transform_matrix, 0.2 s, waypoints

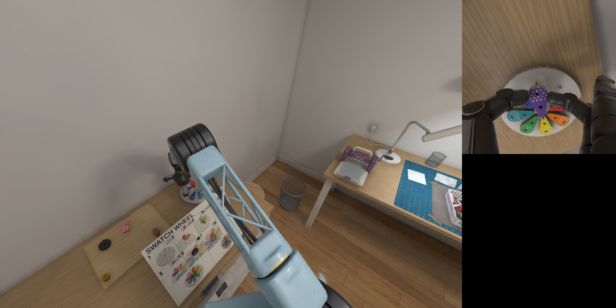R 826 326 861, 9 2 -100, 99 14 9, 28, tips 0 -28 158, 30 106 172, 0 23 160, -30 99 175. Base. Camera 24 187 1757, 77 -15 -63, -19 -98 0
matrix: -0.143 0.986 0.085 0.826 0.990 0.142 0.017 0.326 0.004 0.087 -0.996 0.861; gripper: 0.028; thumb: 0.000 -0.028 0.158; index: 0.030 0.106 0.172; middle: 0.000 0.023 0.160; ring: -0.030 0.099 0.175
base: 0.000 0.000 0.000

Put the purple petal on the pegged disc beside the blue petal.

matrix: -0.117 0.990 0.085 0.828 0.993 0.116 0.014 0.327 0.004 0.086 -0.996 0.845; gripper: 0.013; thumb: 0.000 -0.023 0.156; index: 0.030 0.109 0.170; middle: 0.000 0.014 0.156
